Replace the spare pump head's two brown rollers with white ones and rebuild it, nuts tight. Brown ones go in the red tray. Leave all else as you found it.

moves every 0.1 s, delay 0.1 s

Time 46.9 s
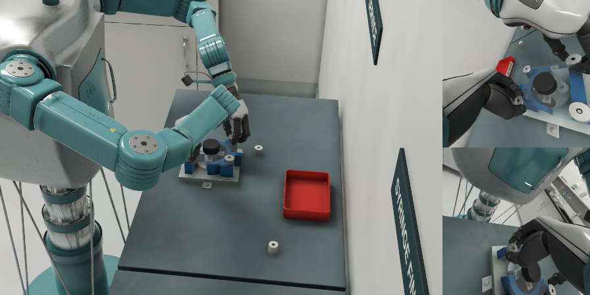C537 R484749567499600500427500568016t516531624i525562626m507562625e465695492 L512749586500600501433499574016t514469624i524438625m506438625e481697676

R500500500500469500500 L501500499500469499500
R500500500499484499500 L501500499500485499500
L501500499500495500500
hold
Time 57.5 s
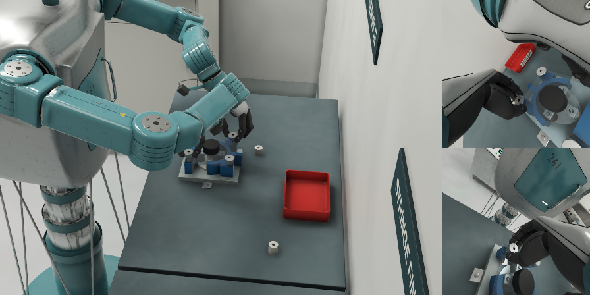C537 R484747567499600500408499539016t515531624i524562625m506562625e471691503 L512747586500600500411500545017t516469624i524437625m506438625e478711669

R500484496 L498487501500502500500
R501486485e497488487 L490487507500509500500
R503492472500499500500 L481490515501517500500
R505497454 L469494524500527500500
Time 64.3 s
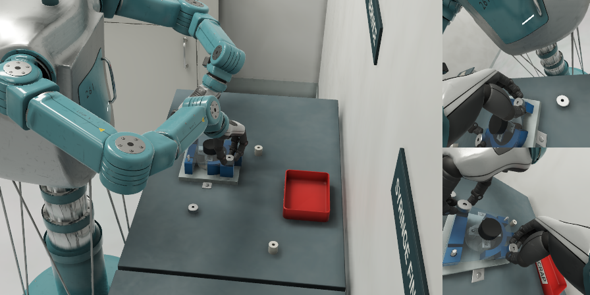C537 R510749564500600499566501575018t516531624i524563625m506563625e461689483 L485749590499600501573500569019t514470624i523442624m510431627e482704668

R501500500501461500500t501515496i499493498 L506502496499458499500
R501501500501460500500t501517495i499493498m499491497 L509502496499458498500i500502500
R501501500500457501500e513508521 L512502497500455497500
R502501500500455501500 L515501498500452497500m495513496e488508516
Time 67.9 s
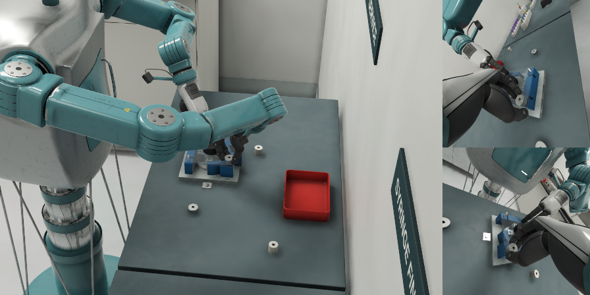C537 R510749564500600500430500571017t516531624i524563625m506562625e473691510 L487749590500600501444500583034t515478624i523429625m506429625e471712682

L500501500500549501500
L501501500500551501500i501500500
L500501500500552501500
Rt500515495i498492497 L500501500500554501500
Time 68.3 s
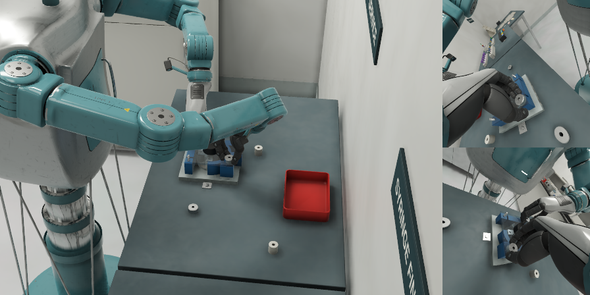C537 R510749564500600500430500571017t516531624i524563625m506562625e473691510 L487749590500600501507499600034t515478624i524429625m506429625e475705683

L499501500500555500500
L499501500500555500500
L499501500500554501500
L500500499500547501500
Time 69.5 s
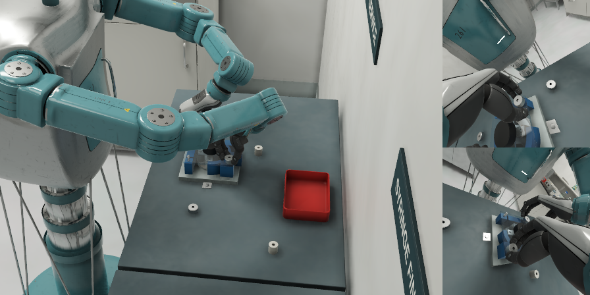C537 R510749564500600500430500571017t516531624i523563625m506562625e473691510 L487749590500600500599500516032t515477624i524431625m506430625e486702654

Rt499516495m500492497 Lt500489500i500507500m500502500
L503501499t501496499i499501499m499503498
L504502499500499500500t501497498i499501498m499503497
Li499503498m499505497
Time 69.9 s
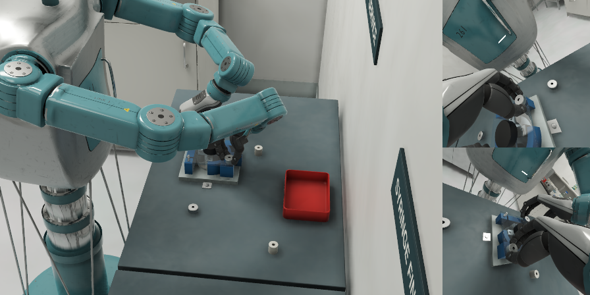C537 R510749564500600500430500571017t515531624i523563625m506562625e473691510 L487749589500600500599500517021t515469624i524434626m507432626e486701653

L502501500500498500500t500496499
L502500500500492500500t500495499m500507498
L502500500500485499500t501493498i499507499m500509498e499499513
L503501500500482499500t501492497m499510497
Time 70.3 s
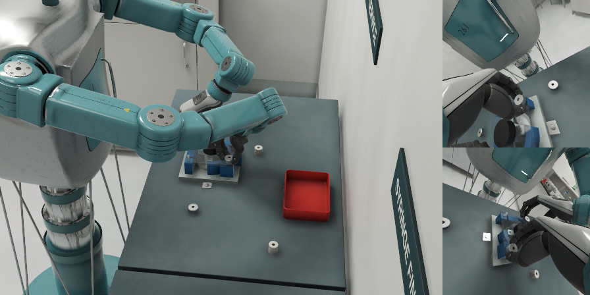C537 R510749564500600500430500571017t515531624i523563625m506562625e473691510 L487749589499600501597500524020t515468623i524434625m507431626e485702654

L503501500499481500500t502491497
L503501500499480500500t502490497i499506498m499512496
L504500500500479499500t503489497i499507498
L504500499500479499500t503488496m498514495
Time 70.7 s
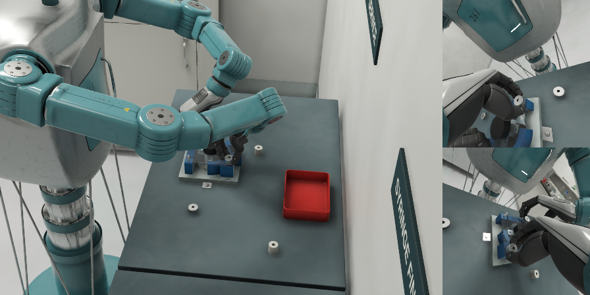C537 R510749564500600500430500571017t515531624i523563625m506562625e473691510 L487749590499600501588501548020t513468623i524436625m508429627e484703661

L504501499500479499500t504487496i499507498
L505501499499479498500t504486496i499507498m496516495
L505500499499478498500t505484495i499507498m496517494e495498519
L504501497499478498500
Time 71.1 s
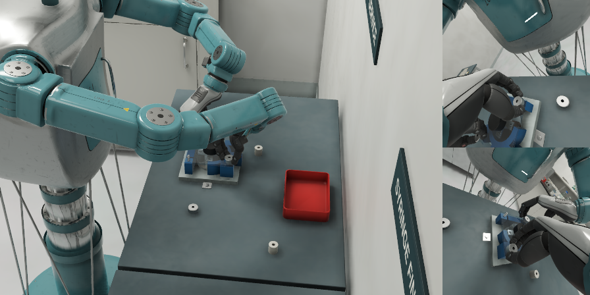C537 R510749564500600500430500571017t515530624i523563625m506562625e473691510 L486749590499600501572500570020t512468623i524439624m510427627e482704668

L503501496499479498500t505483494i499506498m496519493
L505500495499486498500t504482494
L507500495499493498500t502480493i499505498m496520493
hold
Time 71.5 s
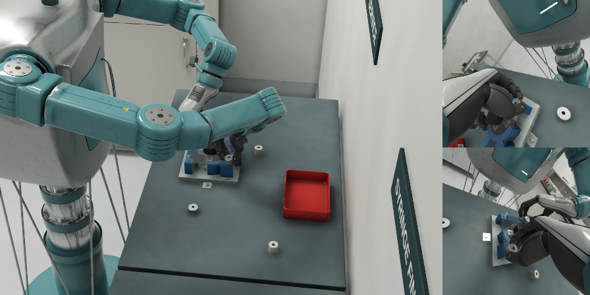C537 R510749564500600500430500571017t515530624i523562625m506562625e473691510 L485749590498600501556500583013t519465622i523445623m510429627e479704675

Ri500493498 Lt498482493m496520493
hold
Lt495491496i500501500m497516494
Lt494505501i501496501m498508496
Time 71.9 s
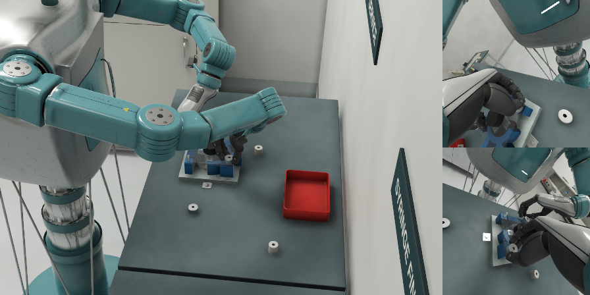C537 R510749564500600500430500571017t515530624i525562625m506562625e473691510 L484749590498600500556501583001t523455619i522444622m510433627e479704675

Lt493517504i501488502m497500498
Lt492521505i501486503m497497499
Lt491523505m496498499
L509499498500498498500t491517502
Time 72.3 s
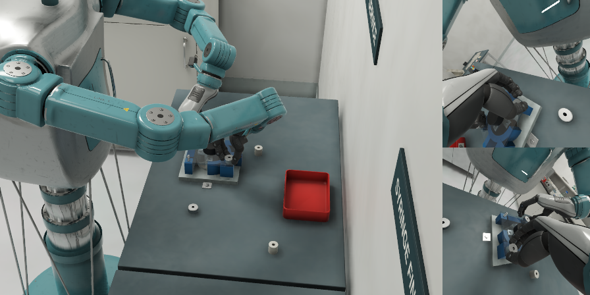C537 R510749564500600500430500571017t515530624i525562625m506562625e473691510 L485749590498600501555500583027t519471624i524432625m510426626e479704675

Lt497506501i500499500m495504498
Lt500499500m495506498
Lt502496500m495508498
Lm495509497
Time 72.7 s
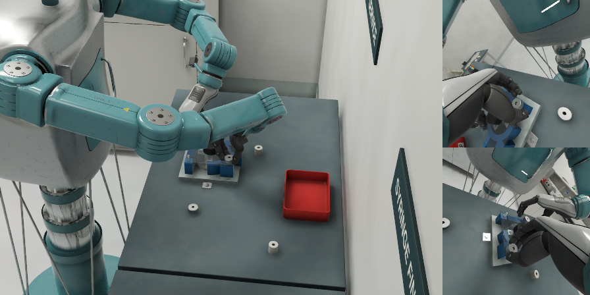C537 R510749564500600500430500571017t515530624i525562625m506562625e473691510 L485749590498600502556500583037t514479625i524430626m509424626e480704674

L508498497m495510497
Lm495511497
hold
Rt501517494i498494498 Lm495512496
Lm496513496
hold
Lm496514495
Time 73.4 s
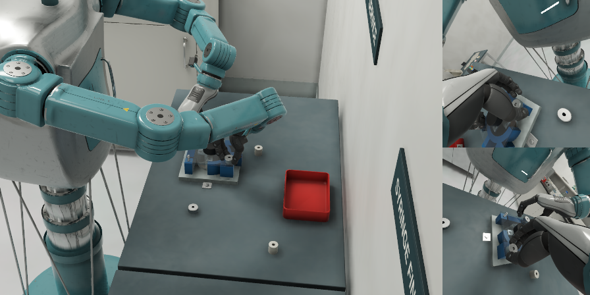C537 R510749564500600500430500571017t515530624i524562625m506562625e473691510 L484749590498600502556500583035t515477625i524430626m507426626e480704674

Lm496514495
Lm496515495
L510498498m497515494
L505499499m497516494
L501499501
L501498501m498515494
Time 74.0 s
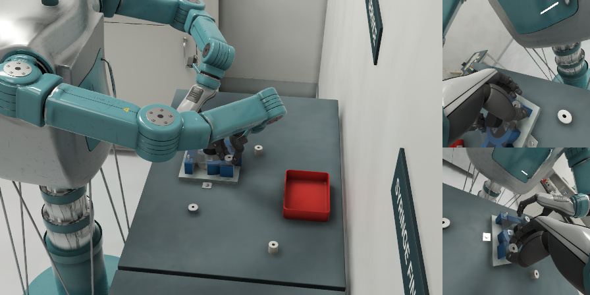C537 R510749564500600500430500571017t515530624i524562625m506562625e473692510 L483749590498600501556500583033t515477625i524430626m505428626e479704674

L503496501m500515494
L505495501
L506495501
L506499500m500497502
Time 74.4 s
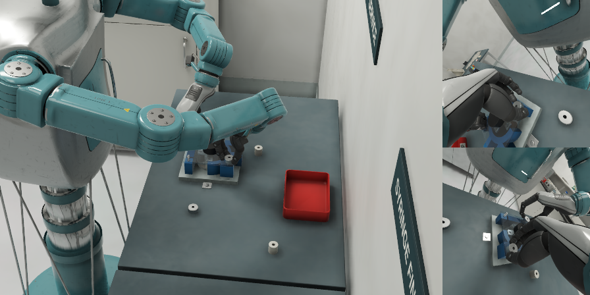C537 R510749564500600500430500571017t515531624i524563625m506562625e473691510 L484748590500600501554499584028t515477625i524430626m504440621e479704676

L508500499m501494503
L508502499m501493503
L505503499m502494502
hold
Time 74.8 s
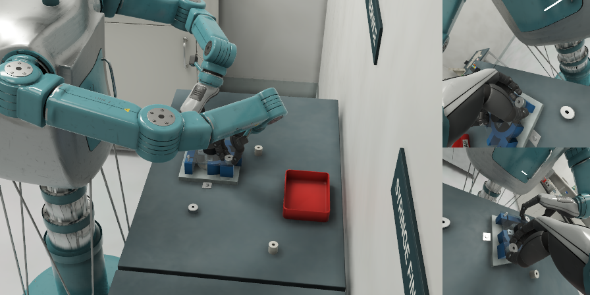C537 R510749564500600500430500571017t515531624i524563625m506562625e473691510 L486748589500600501554499584031t515477625i524430626m505433624e480703675

L501501500
Rt502516495
Lm500499500
hold
L500499500t500493500i500507500m500506500
Lt500488500i500512500m500512500
R500500501 L500499499500499500500t500494499i500503499m500502499
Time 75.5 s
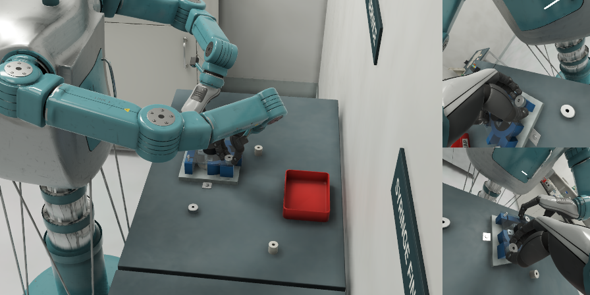C537 R510749564500600500430500571017t516531624i524563625m506562625e473691510 L487749589500600501554499584030t515476625i524431626m506431625e480704674

Lt501490497i499505498m500503498
R500500501500497500500 L500500500500498500500t501484495i499507497m500505497
R500500501500492500500 L500500500499497500500t501483495i499508498
R500500501499489500500 L500499500499489500500m500506498
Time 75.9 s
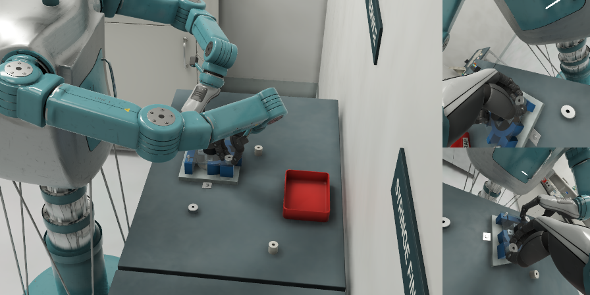C537 R510749564500600500428500570017t516531624i524563625m506562625e473691511 L487749589500600501552499585018t515470624i524436625m506437624e479704675

R500500501499487500500 L500499500500476500500i498508498
R500500501500487500500 L499500500500464500500t502484495
R500500500500488500500 L499500500500454500500t502489497i499505499m500503499
R500500500500488500500 L500500500500449500500t502487496i499506498m500504499e487511514
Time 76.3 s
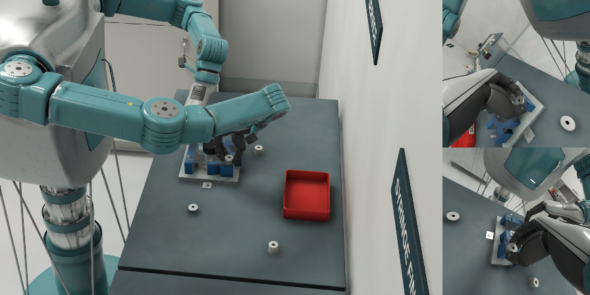C537 R510749564500600500418500557017t517531624i524563625m506562625e474691517 L487749589500600501523499597017t515469624i524437625m506438624e476704680

R500500500500488500500t499516495 L499500499500448500500t503485496i499507498
R500500500500488500500 L500500499500447500500t503484495i499508498m499506498
R500500500499487500500 L500500499500444500500
R500500500499487500500 L500500499500444499500
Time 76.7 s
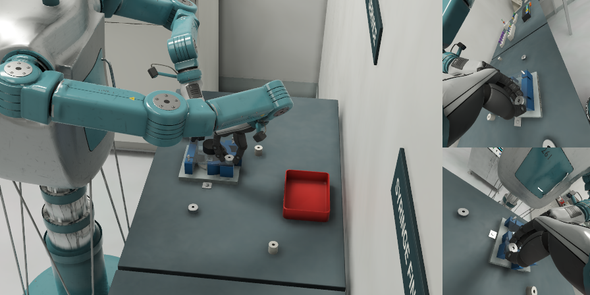C537 R510749564500600500409500542017t517531624i524563625m506562625e475691523 L487749589500600501451499587017t514469624i524437625m506437624e472710682

R500500500500487500500 L500500499500451499500t503483495
R500500500500488500500 L500500499500462499500
R500500500500493500500 L500500499500478500500
L501500499501492500500
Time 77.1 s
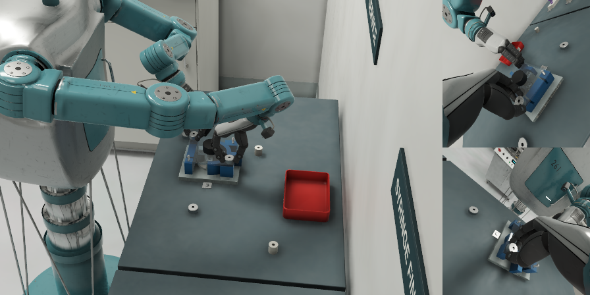C537 R510749564500600500403500524017t517531624i524563625m506562625e475690530 L486749589500600500406500535017t514469624i524438625m505438624e472721668

hold
Rt498516495
Lt504484495i498506498
Rt499507498i500497499m500496498 Lt502492498i499503499m500503499
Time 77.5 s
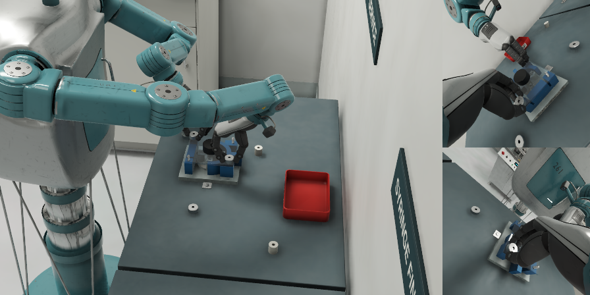C537 R510749564500600500403500522017t516531624i524563625m506562625e475690530 L486749589500600500404500528017t514470624i524438625m505438624e472722666

R500500501500501500500t501500500i500501500m500499500 L501500499501501500500t500501500i501500500m500499500
R500500501500510500500t501499500m500501500 L500500499501510500500i501499500
R500500500500524500500t500499500i500502500m500502500e499501472 L500501500501525501500t500501500i500498500m500498500
R501500499500539500500t500498500i500502500m500503500 L501501501501539501500t500501500i500497500m500498500
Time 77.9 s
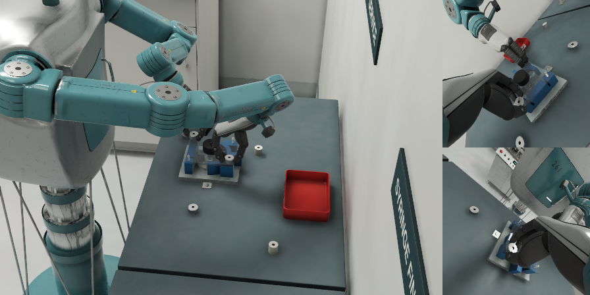C537 R510749565500600500404500528020t517529624i524564625m506563625e475690528 L487748589501600500406501533020t513472625i525437625m505437625e472721667

R500500499500550500500t500497500i500503500m500503500 L500501501500550501500t500503500i500496500m500496500
R500500499500555500500e483505435 L500501501500556501500t500503500m500497500
R500499499501555500500t500499500i500501500m500502500 L501500500500556501500i500497500e508467521
R499499500501554500500m500502500 L502499500499553501500t501501500
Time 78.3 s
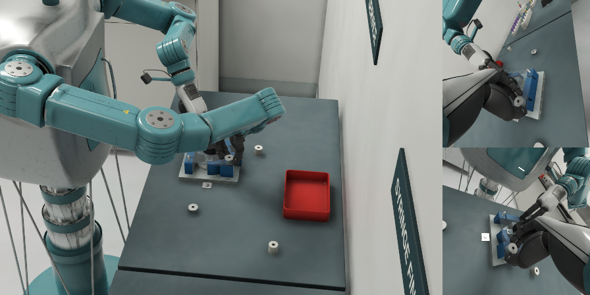C537 R510749564500600499442501581025t516526624i524567625m506566625e472692506 L486749589500600501447499585026t514474625i524433625m505433625e472711682

R499500500501551500500t499499500m500502500 L502499501499550501500t501500500m501499501
R500500500501549500500i499501500e483488467 L501500501499548501500
R500499500501545500500 L500500500500545501500i499500500
R499499500501541500500e491489484 L501499499500542500500
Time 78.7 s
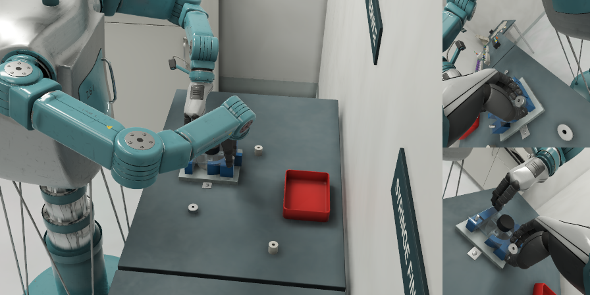C537 R510749564500600499513501599027t516526624i524568625m506568625e464689488 L487749589500600501519499598028t514475625i524432625m506432625e477703681

R498500501501539500500e491509490 L501499499500540500500
R499500501501542500500e490532497 L500500500500543500500
R501500500500547500500e492543506 L500501500500547500500
R503499499500547499500 L500500499500545500500
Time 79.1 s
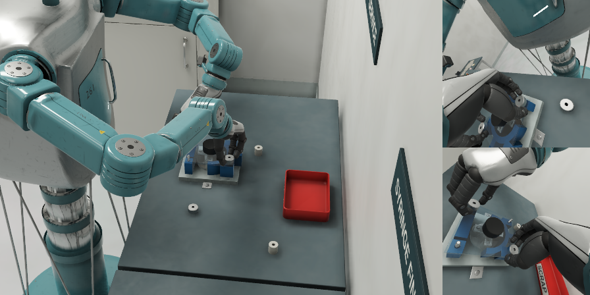C537 R509749565499600499566501575028t515525624i523568625m506568625e460693483 L487749589500600501572500569028t515475625i523432625m506432625e482702669

R502499500500542499500 L500500499500541500500e510489464
R501499500500530499500 L500500500500529500500
hold
R500500500500503500500
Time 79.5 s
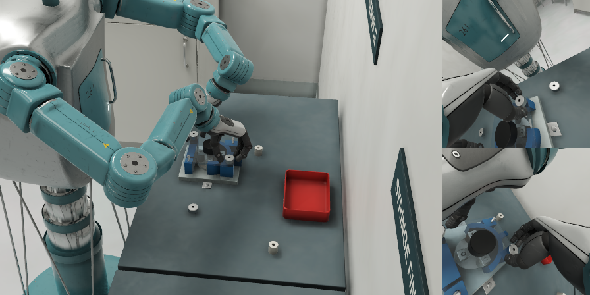C537 R510749564500600500597500526028t515525624i523568625m506568625e461702489 L487749589500600500598500519028t515475625i523432625m506432626e487698655

R500501500
L500500500500500500500
hold
Rt500503500i500498500m500496500 Lt501496500i500503500m500504500
Rt500509500i500492500m500495500 Lt501494500i500509500m500505500
